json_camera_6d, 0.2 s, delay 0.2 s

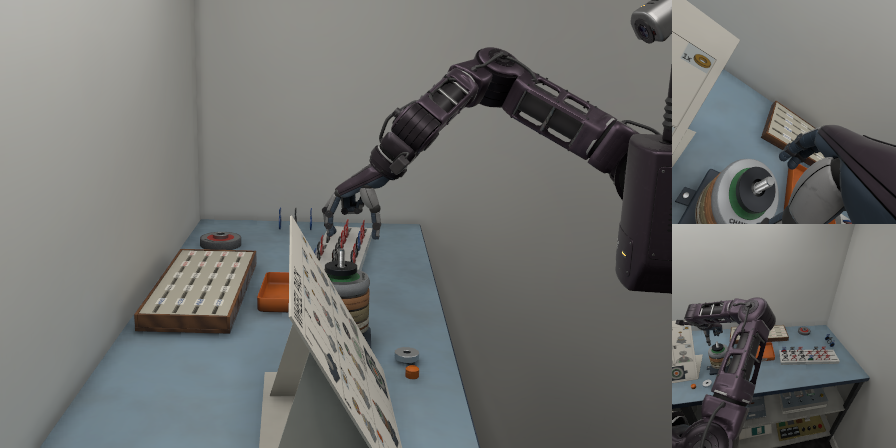R 29 11 1407, -1 97 26, -96 -9 28, 63, tips 13 1 105, 20 77 105, 5 77 106, -8 34 55, -18 33 50. Base. Camera 1492, 2 -96 -26
{"arm": {"position": [0.029, 0.011, 1.407], "rotation": [-0.291, 0.245, -0.925, -0.957, -0.088, 0.278], "gripper": 0.063, "thumb": [0.013, 0.001, 0.105], "index": [0.020, 0.077, 0.105], "middle": [0.005, 0.077, 0.106], "ring": [-0.008, 0.034, 0.055], "little": [-0.018, 0.033, 0.050]}, "base": [0.000, 0.000, 0.000]}

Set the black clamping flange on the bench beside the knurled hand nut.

{"arm": {"position": [0.010, 0.058, 1.429], "rotation": [-0.316, 0.243, -0.917, -0.948, -0.105, 0.299], "gripper": 0.065, "thumb": [0.013, 0.000, 0.105], "index": [0.020, 0.078, 0.105], "middle": [0.005, 0.078, 0.106], "ring": [-0.008, 0.033, 0.055], "little": [-0.018, 0.033, 0.050]}, "base": [0.000, 0.000, 0.000]}
